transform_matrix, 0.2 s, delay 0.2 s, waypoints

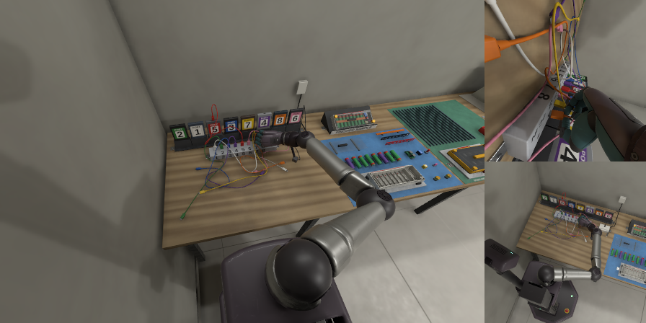R 676 -84 65, 87 23 -43, -23 97 5, 0, tips 15 38 106, 18 58 108, 7 43 74, -10 40 66, -21 39 60. Base. Camera 13 138 760, 60 -12 -79, -19 -98 0
matrix: -0.430 -0.229 0.873 0.676 -0.058 0.972 0.227 -0.084 -0.901 0.047 -0.431 0.065; gripper: 0.000; thumb: 0.015 0.038 0.106; index: 0.018 0.058 0.108; middle: 0.007 0.043 0.074; ring: -0.010 0.040 0.066; little: -0.021 0.039 0.060
base: 0.000 0.000 0.000

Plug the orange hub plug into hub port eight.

matrix: -0.433 -0.229 0.872 0.675 -0.068 0.973 0.221 -0.090 -0.899 0.037 -0.437 0.056; gripper: 0.001; thumb: 0.023 0.035 0.107; index: 0.019 0.054 0.107; ring: -0.010 0.040 0.065; little: -0.021 0.039 0.059
base: -0.001 -0.001 0.000
